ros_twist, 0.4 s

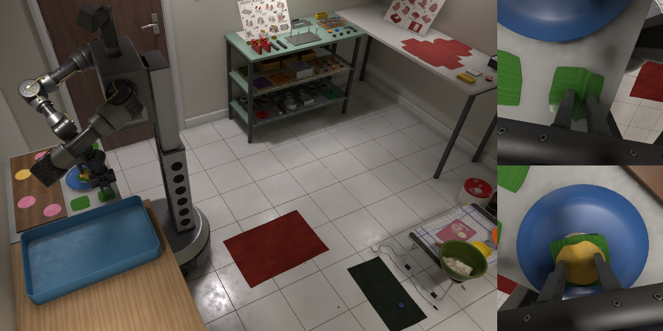R 313 29 32, 0 0 -100, 77 -64 0, 42. L 244 190 14, 0 0 -100, -100 -3 0, 19. Base. Camera 184 1646 1376, -31 -67 -67, -91 42 1

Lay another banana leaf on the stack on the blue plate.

right_twist: {linear: {x: 0.000, y: 0.000, z: 0.000}, angular: {x: 0.00, y: 0.00, z: 0.00}}
right_gripper: {position: 0.047}
left_twist: {linear: {x: -0.001, y: -0.001, z: 0.000}, angular: {x: 0.00, y: 0.00, z: 0.00}}
left_gripper: {position: 0.005}
cmd_vel: {linear: {x: 0.000, y: 0.000}, angular: {z: 0.000}}
